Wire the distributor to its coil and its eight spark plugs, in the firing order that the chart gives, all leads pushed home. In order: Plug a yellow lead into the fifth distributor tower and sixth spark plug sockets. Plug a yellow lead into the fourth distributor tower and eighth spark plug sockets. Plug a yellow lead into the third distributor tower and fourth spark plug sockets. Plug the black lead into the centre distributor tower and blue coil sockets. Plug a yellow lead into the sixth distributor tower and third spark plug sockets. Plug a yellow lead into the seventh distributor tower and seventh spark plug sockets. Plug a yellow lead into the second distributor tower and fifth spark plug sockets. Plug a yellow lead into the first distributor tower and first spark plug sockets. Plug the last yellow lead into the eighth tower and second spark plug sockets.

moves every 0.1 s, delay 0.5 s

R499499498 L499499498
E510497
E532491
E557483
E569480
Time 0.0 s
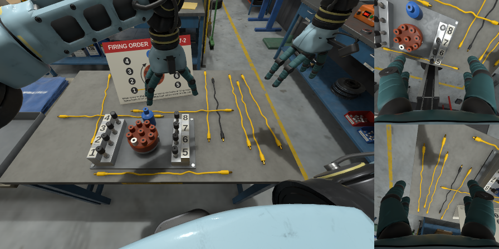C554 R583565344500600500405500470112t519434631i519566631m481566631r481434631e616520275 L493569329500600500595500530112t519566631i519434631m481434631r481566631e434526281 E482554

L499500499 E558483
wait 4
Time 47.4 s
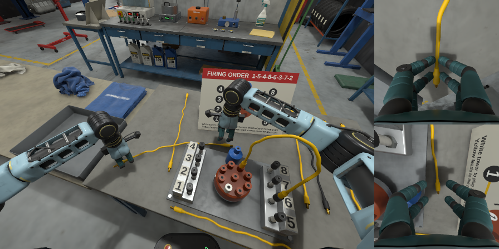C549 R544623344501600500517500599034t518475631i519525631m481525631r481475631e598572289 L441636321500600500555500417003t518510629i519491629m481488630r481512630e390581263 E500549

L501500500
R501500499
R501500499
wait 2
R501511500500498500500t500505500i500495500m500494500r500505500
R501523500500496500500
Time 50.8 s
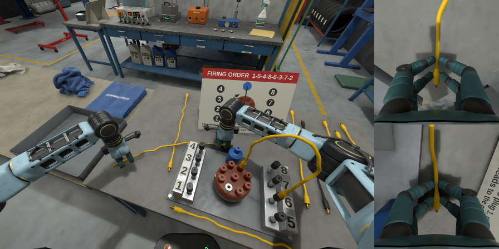C549 R545643344501600500510500600004t518490630i519510629m481513630r481488630e595579288 L441636321500600500555500417003t518511629i519491629m481488630r481512630e391581264 E500549

hold
Rr500532480
hold
Ri500472482m500468481
hold
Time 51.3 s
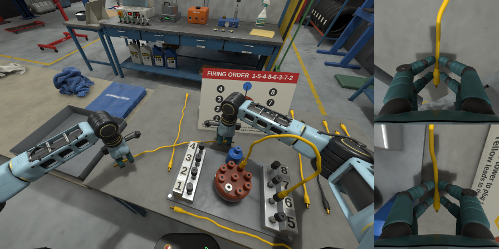C549 R545636344501600500510500600004t518490630i519510629m481513630r481488630e596577288 L441636321500600500555500417003t518511629i519491629m481488630r481512630e390581264 E500549

hold
hold
hold
hold
hold
Rt500519490
hold
hold
hold
hold
Rr500532481
Rm500469481
hold
hold
hold
hold
Ri500472483
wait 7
R499486501500501503500 L502486500502500498500
R497472504501502506500 L505471501503501496500
R493460511502504511500e504487503 L511458503505503492500
R489459517502505516500 L516454506507504489500
R487463521502506520500 L520457508508505487500
R487469521503506521500r500531481 L522463508508505486500
R490475518504506521500 L523468507508505485500
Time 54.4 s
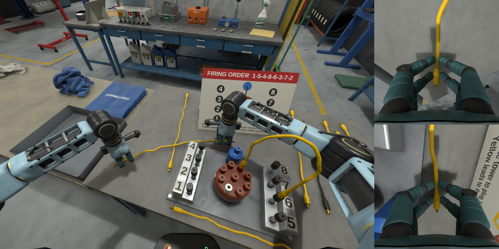C549 R544634344499600500510500599004t518490630i519510629m481513630r481488630e596577288 L441634321501600501555500417003t518511629i519491629m481488630r481512630e390581263 E500549

R494479515505506521500 L523471506508505485500
R498481512505506521500 L523473504508505485500
R502483508505506521500 L523474502508506485500
R506484504506506521500 L523475500508506484500e496496495
R511486499506507521500 L524475498508506483500
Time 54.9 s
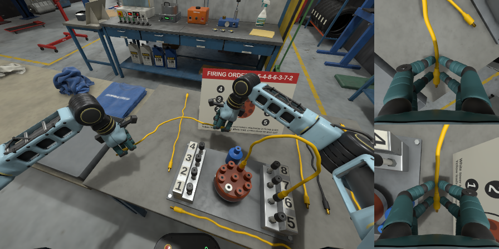C549 R539618353474596504518500598004t518490630i519510629m481513630r481488630e598573289 L449616325519598511550500413003t518511629i519491629m481488630r481512630e388577263 E500549

R516486494506506521500 L525476495508506483500
R521487489507506521500 L525476493507507483500
R524488485507506520500 L528477491507507483500
R526489481507506520500e530501457 L531478491506507483500
R527489478507506520500 L536479489506508482500
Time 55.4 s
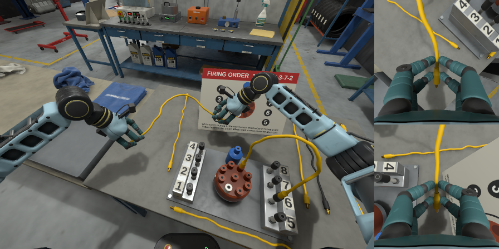C549 R538610358446583515527500596004t518490630i519510629m481513630r481488630e603576284 L460604327542589519542500409003t518511629i519491629m481488630r481512630e387576262 E500549

R526489476508506520500 L540482488505509482500
R522490475508506519500 L547484488505509481500
R518491475508506518500 L554488488505509482500
R514492475508506517500 L557491489504508482500
R512493475507506515500 L557495489504508484500
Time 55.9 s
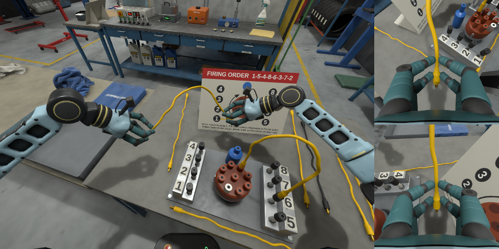C549 R547604353426560529537500593004t518490630i519510629m481513630r481488630e615579268 L473593324565573523533500406003t518511629i519491629m481488630r481512630e385576259 E500549

R510493476506506512500 L552497491503506486500
R509494477505505509500e503501468 L545499491503505488500
R509494477504504507500e498511467 L537500492502505490500
R511495475504504506500e493519464 L532502492501504491500
R516494472503505506500e490519460 L529503492501504491500
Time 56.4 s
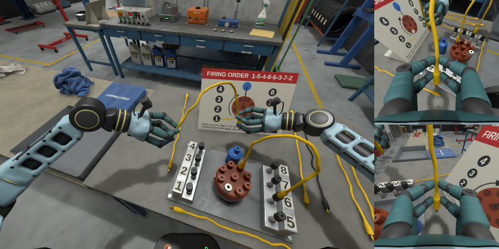C549 R555599344417536542545500589004t518490630i519510629m481513630r481488630e625576248 L493588320583553517521499402003t518511629i519491629m481488630r481512630e393586263 E500549

R521494469503505506500e487518454 L528503491501504490500
R528493463503506505500 L527503490501504490500
R534493457504507505500e472521440 L527505488501504489500
R538494453504508504500e461524438 L526507487501503488500
R540497451503509504500e451528443 L526510487501503488500
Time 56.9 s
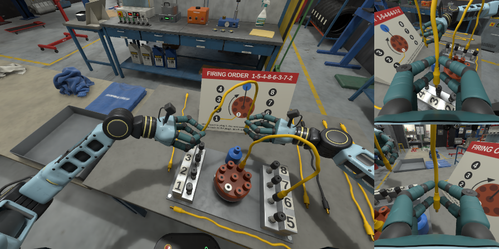C549 R560596333417520552553500585004t518490630i519510629m481513630r481488630e626577233 L514587316593535511512499401003t518511629i519491629m481488630r481512630e404595268 E500549

R538504454503509504500e448527453 L529517487501503488500
R532513461503508505500e449527466 L533525488501504488500
R517520477503506504500e461522483 L533528491500503490500
R503522492503504503500e476516495 L529527494500502493500
R496516501e489510501 L518518497
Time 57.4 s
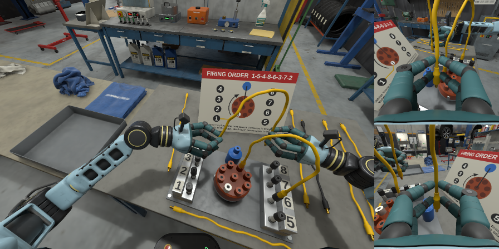C549 R574592317422511562562500578004t518490630i519510629m481513630r481488630e616585208 L527589311598519505505499400003t518511629i519491629m481488630r481512630e413603267 E500549

hold
hold
hold
hold
hold
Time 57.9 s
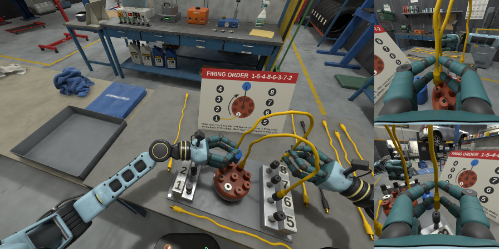C549 R585598305429504570570500571004t518490630i519510629m481513630r481488630e597595195 L539598308600505501501499400003t518511629i519491629m481488630r481512630e425611262 E500549

hold
R498499499 L498499500
hold
hold
L498500499
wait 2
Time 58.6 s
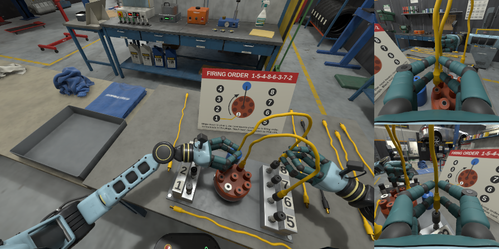C549 R584600306429503571571500571004t518490630i519510629m481513630r481488630e596596195 L542600307600504501501499400003t518511629i519491629m481488630r481512630e427612261 E500549

hold
hold
hold
hold
hold
hold
hold
Rr500532481
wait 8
R498503499 L499502498500500499500
R497506499 L499504497500500498500
R497507499500500501500 L499506497500500498500
R498507499 L499507497
R498507499 L499507498
R499506499 L499507499
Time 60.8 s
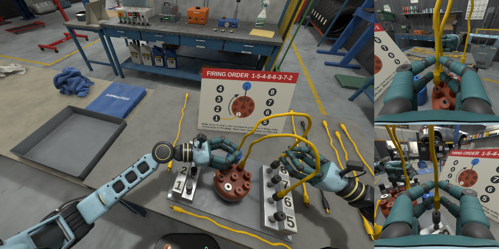C549 R584600306429503571571500571004t518490629i519510629m481513630r481488630e596596195 L541600307600504501501499400003t518511629i519491629m481488630r481512630e427612261 E500549

R499504499 L499505499
hold
hold
hold
R499505499 L499505499
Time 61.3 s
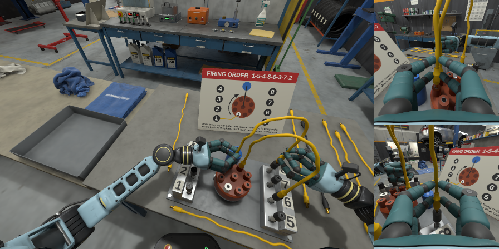C549 R583602306429503571571501571004t518490629i519510629m481513630r481488630e595597196 L541602307600502501501499400003t518511629i519491629m481488630r481512630e427613259 E500549

R499509499 L499509499
R499512499 L499512499500500500500
R499511499 L500511499
R499512499r500531481 L500511499
R499511500 L500512500m500535477
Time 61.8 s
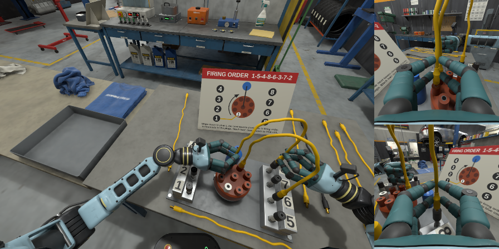C549 R583604306429502571571500571004t518490629i519510629m481513630r481488630e595598196 L541604307600502501501499400003t518511629i519491629m481488630r481512630e428614259 E500549

R499509500499500500500 L500509500i500530480
hold
R500506501m500468481 L500505500
R500502501 L500502500
R500500501 L500499500m500535478r500467479
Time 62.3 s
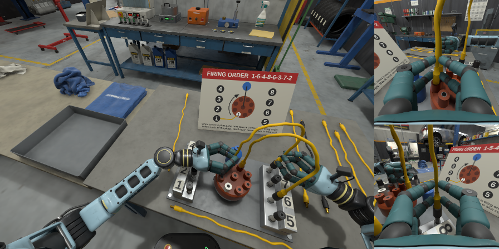C549 R584607306429502571571500571004t518490629i519510629m481513630r481488630e594599197 L541607307600501501501500400003t518511629i519491629m481487631r481512630e429614257 E500549

R499498500 L500497500
R499498500
hold
Li500530481
hold
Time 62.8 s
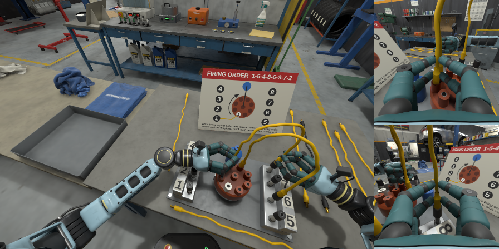C549 R584606306429502571571500571004t518490629i519510629m481513630r481488630e594599197 L541607307600501501501500400003t518511629i519491629m481487631r481512630e429614257 E500549

hold
Rt500516492i500475485m500471484r500528484 Lt500481491i500527484m500532481r500469482
Rt500507497i500487494m500484493r500515493 Lt500491496i500514493m500518491r500483492
Rt500496500i500503500m500499499r500499499 Lt500503500i500497500m500501499r500500499
Rt500492502i500508502m500505501r500493501 Lt500508502i500491502m500494501r500506501
Rt500490502i500510502m500506501r500493501 Lt500509502i500489502m500494501r500506501
Rt500493502r500494501 Lm500494501r500506501
Rt500498500i500504500r500497500 Lt500502500i500496501m500497500r500503500
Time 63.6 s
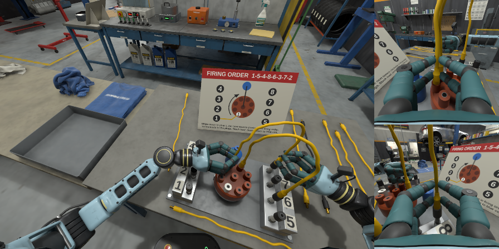C549 R583606306429502571571501571004t518490629i519510630m481513630r481488630e594598196 L541606307600502501501499400004t518511630i519491629m481487631r481513630e428614257 E500549

Ri500501500m500501500r500499500 L499500499m500499500r500501500
R501499498i500499500r500501500 L497499499r500499500
R503498495m500499500 L493499499
R509497489 L485497499
R516495482 L475495499
R524490475500499500500 L463490499500501501500
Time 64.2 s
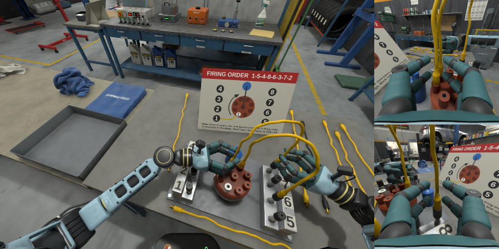C549 R583606306429502571571501571022t518481631i519519631m481519631r481480631e594598196 L541606307600502501501499400022t518519631i519481631m481481631r481519631e428614257 E500549

R532482470499498499500e499493493 L452483498500502502500
R536478470498495498500e503497500 L444479500500503505500
R537479473498492497500e511500509 L440480501501504508500
R533485480497487497500e524498517 L439485502501506511500
R528491488497483496500e533492523 L440490503501508513500
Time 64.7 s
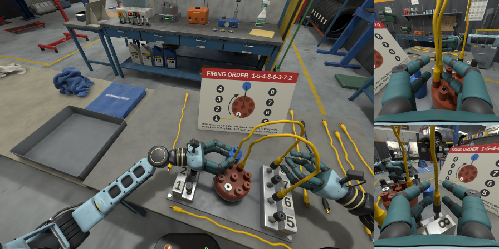C549 R587605302429503571571501571021t518481631i519518631m481518631r481481631e593597194 L535605307600502501501499400022t518519631i519481631m481481631r481518631e425613256 E500549

R519496495497481496500t500493500i500507500m500507500r500493500e537488527 L444495504501509514500t500506500i500494500m500494500r500507500
R510500499498479495500 L448499505501509515500
R498503501498478496500r500494500 L452502505501509516500
R488505501498478496500t500498500 L454502504502509516500
R478506500498478496500 L456502503503509516500
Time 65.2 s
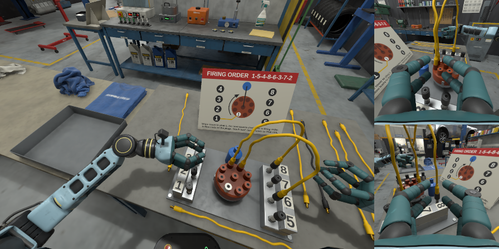C549 R602598291424507564564501576021t518481631i519518631m481518631r481482631e597596195 L514598307599512497497500400022t518519631i519481631m481481631r481518631e407605255 E500549

R470507498499478496500 L456502502503509515500
R466506496500480497500 L460501501503508514500
R466505495500483498500e507497509 L465500501503507512500
R473504496500488498500 L475500500502505509500
R484502497 L486500500
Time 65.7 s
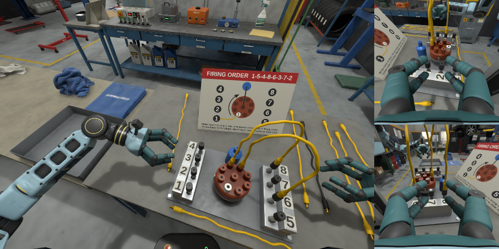C549 R604599289407514534534501594034t518475631i519525631m481525631r481475631e611591206 L489598309592536484483500401033t518525631i519475631m481475631r481525631e395594256 E500549

hold
hold
R500500499500500500500
hold
hold
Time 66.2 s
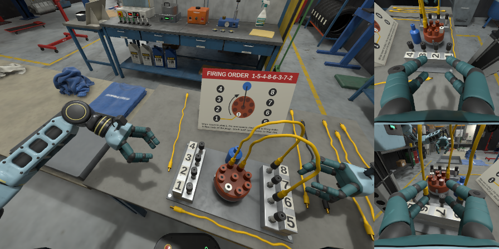C549 R591601288402518509509500600034t518475631i519525631m481525631r481475631e615589212 L474599310582552478474500404034t518525631i519475631m481475631r481525631e390585258 E500549

hold
L500500498
hold
hold
L499500499
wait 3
